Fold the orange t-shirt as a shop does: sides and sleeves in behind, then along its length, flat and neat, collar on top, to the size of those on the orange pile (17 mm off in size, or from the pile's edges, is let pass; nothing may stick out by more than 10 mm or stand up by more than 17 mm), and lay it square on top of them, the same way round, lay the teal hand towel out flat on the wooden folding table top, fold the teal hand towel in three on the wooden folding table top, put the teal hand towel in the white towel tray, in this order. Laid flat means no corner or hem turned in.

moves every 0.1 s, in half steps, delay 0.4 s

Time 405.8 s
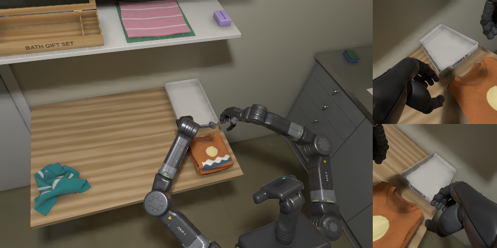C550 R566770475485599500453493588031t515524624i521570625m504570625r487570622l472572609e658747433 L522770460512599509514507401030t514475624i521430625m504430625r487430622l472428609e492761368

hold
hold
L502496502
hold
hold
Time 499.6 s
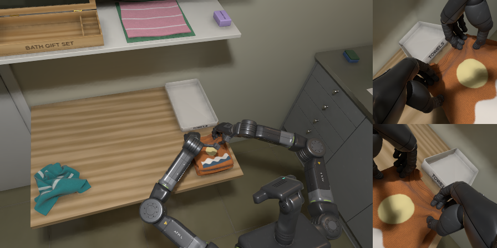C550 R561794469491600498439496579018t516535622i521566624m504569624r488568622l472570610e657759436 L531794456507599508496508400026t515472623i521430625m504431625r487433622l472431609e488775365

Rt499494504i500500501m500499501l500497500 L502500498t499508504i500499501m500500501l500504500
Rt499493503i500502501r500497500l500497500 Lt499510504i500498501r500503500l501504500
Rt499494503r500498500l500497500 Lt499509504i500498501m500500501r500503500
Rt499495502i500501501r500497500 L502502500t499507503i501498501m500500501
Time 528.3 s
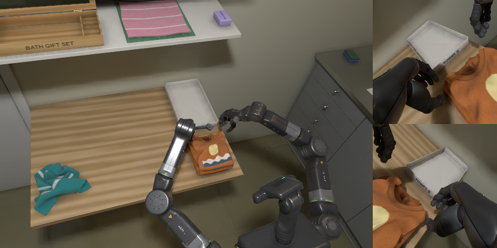C550 R567780479488599491443500582026t515528624i521568625m504570625r488571621l473573610e658755435 L524780463515599502504501400027t515472623i521431625m504430625r487429622l473427609e493766371

R490510502 L518508508505502503500
R494506499504498499500 L511506504504502501500i500499500
L504502501502500502500
hold
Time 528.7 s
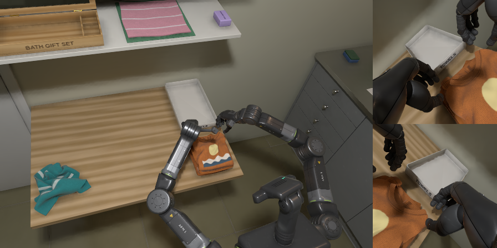C550 R564783480490599496442497582028t515526624i521569626m504569625r488569621l472571610e655756435 L529783466510599507501507400025t515471624i521432625m504430625r487431622l473429609e494768372

hold
hold
hold
Ri500499500r500499500
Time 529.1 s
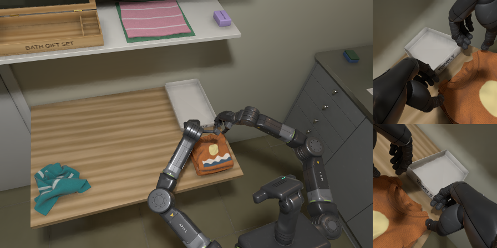C550 R563785481491600498441496581028t515525625i521569626m504568625r488569621l472571610e654757435 L531784468509599509500509400028t515474625i521431625m504431625r487431622l473429609e495769373

R502502498 L502502498
R502506498 L501506496
R502508498 L501508496
R502508498 L500508498
R502508498 L502508498
R502510498 L502510498
R502510498 L501510496
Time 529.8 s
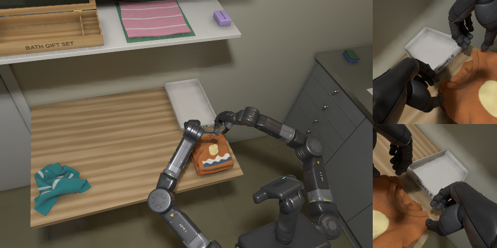C550 R563785480491600498441496581028t515525625i521568626m504568625r488568621l472571610e655757436 L531785467509599509500509400028t515475625i521431625m504431625r487431622l473429609e495769373

R501510496 L502510498
R501508496 L502508498
R502508498 L502508498
R502508500 L501508496
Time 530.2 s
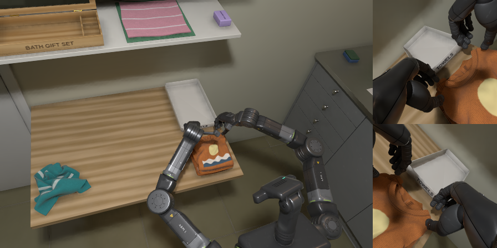C550 R563787481491600499441496581028t515525625i521568626m504568625r488568621l472571610e655758436 L531787467509599509500509400028t515475625i521431625m504431625r487431622l473429609e494770372

R502510498 L501508496
R502510498 L501508496
R503508497i500501500r500501500 L502510498
R502508498 L502510498
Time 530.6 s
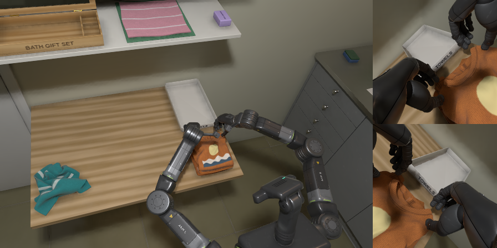C550 R563789480491600498441496581028t515525625i521568626m504568625r488568621l472571610e655759436 L531789467509599509500509400028t515475625i521431625m504431625r487431622l473429609e494772372

R502508498 L502510498
R502506498
hold
hold
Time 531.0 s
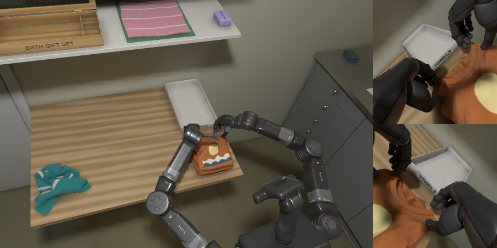C550 R563792480491600498441496581028t515525625i521568626m504568625r488568621l472571610e656760436 L531791467509599509500509400028t515475625i521431625m504431625r487431622l473429609e493773372

R500500498t500501500i500499500r500498500l500498500 L500498500502500500500t500499500i500502500m500502500r500501500l500502500
Rt500506499i500496499m500499500r500493500l500494500 Lt500494499m500501500r500505500l500506500
R498500498500500502500t500503500i500497500m500498500r500499500l500498500 L500498502504500501500t501484496i500507498m500503499
Rt500505499i500497500r500495500l500496500 L500498502504500501500t502475492i499511497m500506498r500504500l500504500
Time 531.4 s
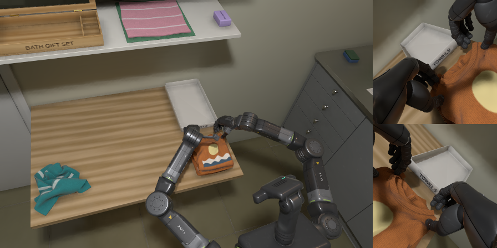C550 R563793480491600499441496581028t515525625i521569626m504568625r488569621l472571610e656761436 L531793467509599509500509400028t515475625i521431625m504431625r487431622l473429609e493774371

R500500500502500502500t501513497i500493499m500496499l500497499 L500498502504500501500t503475490i499513496m500507498r500503500l500502500
R500498500502500502500t500502500i500497500m500496500r500498500l500498499 Lt502483492i499510497m500506498r500503500l500502500
R498498500502500502500t500503499i500497499m500498499r500497500l500497500 L500498500504500499500t501491497i500507498m500505499r500503500l500503500
Rt501509497i500494498m500497499r500496500l500496500 L500498502i500508498r500503500l500503500
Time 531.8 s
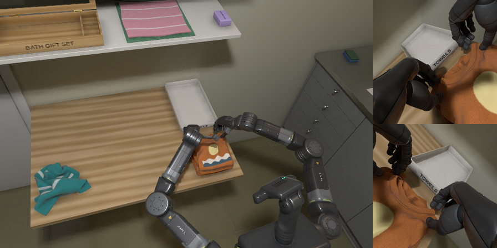C550 R563794480490600498441496581023t515529624i521566625m504567625r488566621l472567610e656761436 L531793467509599511500511401014t516464622i521436624m504434624r487435622l473434609e493774371

R498498498502500502500t502520492i499488496m500495498 Li500509497m500503500r500503500l500503500
R500498500t502522491i499488496m500494498 L502496502502500502500i500510497r500503500l500503500
Rt502518492i499489496m500495498r500498500 Lt501495498i500509497r500503500l500503500
R500498500502500502500i500488496m500496499l500499500 L502498502t501494498
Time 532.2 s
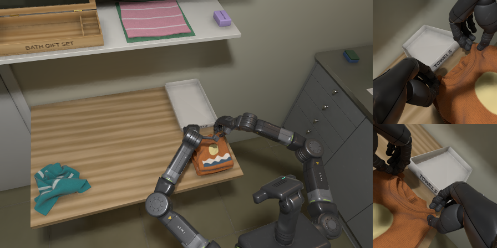C550 R562794481489599500441494581012t516535623i521561625m504563624r488561621l472563609e656761436 L531793468509599513500513401000t516449618i521441623m504442622r487439622l472437609e493775371

Rt502518491i500487495m500495499r500498500l500498500 L502498500502500500500m500502501r500502500l500502500
R500498498502500502500t502518491i500486495r500498500l500498500 L502498500t501491496i499510497m500502500
R500496498502500502500t502519491i499485495m500495499r500498500l500498500 L502496500504500499500t502489494i499512496m500503499
Rr500498500l500498500 Lt502488494i499513496m500504499r500501500l500501500
